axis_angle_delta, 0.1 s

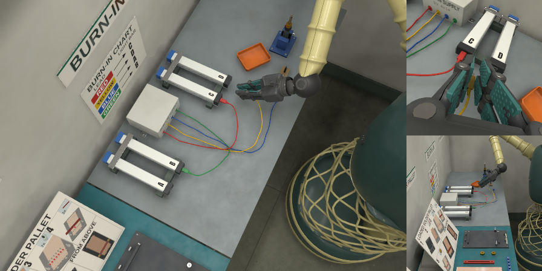R 623 -11 93, 80 15 -58, 18 -98 -1, 12. Camera 490 598 1307, 15 -31 -94, -92 -40 -2

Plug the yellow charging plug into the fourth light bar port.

position: 1.5 -2.6 -1.0; rotation: -0.05 -0.02 -1.00 8.3; gripper: 0.0
